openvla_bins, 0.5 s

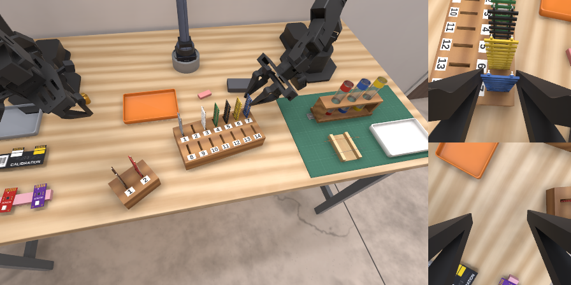R -289 -78 497, 18 32 93, 68 64 -35, 50. L 103 -122 643, -67 59 46, -37 -80 47, 29. Camera 588, 6 -52 -85

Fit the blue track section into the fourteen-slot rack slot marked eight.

128 128 128 128 128 128 194 129 115 106 131 127 125 74
